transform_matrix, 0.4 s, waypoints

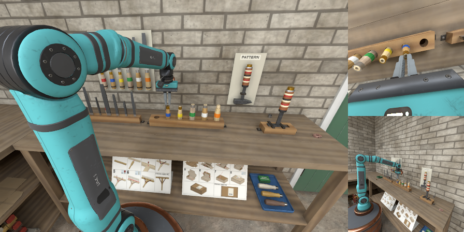R 475 -348 143, 0 0 -100, 40 92 0, 9. Camera -296 -140 507, 83 -26 -49, -31 -95 -1
matrix: -0.916 0.401 0.001 0.475 0.401 0.916 -0.003 -0.348 -0.002 -0.002 -1.000 0.143; gripper: 0.009

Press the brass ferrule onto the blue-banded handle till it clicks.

matrix: -0.916 0.401 0.001 0.475 0.401 0.916 -0.003 -0.348 -0.002 -0.002 -1.000 0.114
